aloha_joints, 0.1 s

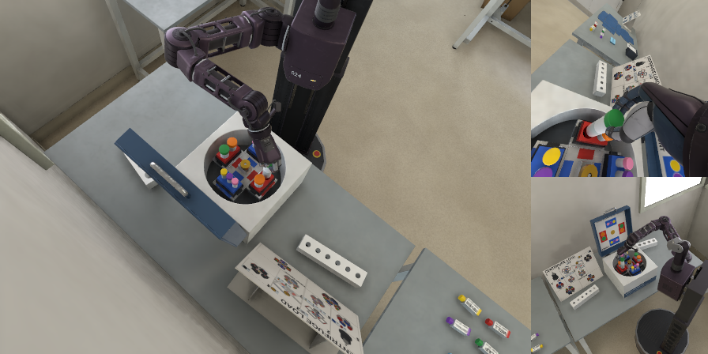R joints 106 39 -97 116 85 -54 31, 460 -2 1040, -1 1 -100, 63 78 0, 27, tips 13 18 105, 20 57 106, 5 58 105, -9 35 47, -18 36 43. Torso joints 646. Base. Camera 891 54 1932, -39 -5 -92, -35 93 10
[1.845, 0.675, -1.693, 2.019, 1.481, -0.940, 0.549, 0.33, 0.013, 0.018, 0.105, 0.020, 0.057, 0.106, 0.005, 0.058, 0.105, -0.009, 0.035, 0.047, -0.018, 0.036, 0.043, 0.646, 0.000, 0.000, 0.000]

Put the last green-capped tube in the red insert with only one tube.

[1.822, 0.678, -1.705, 2.029, 1.446, -0.926, 0.563, 0.15, 0.015, 0.036, 0.100, 0.019, 0.048, 0.103, 0.005, 0.049, 0.102, -0.009, 0.035, 0.047, -0.018, 0.036, 0.043, 0.646, 0.000, 0.000, 0.000]
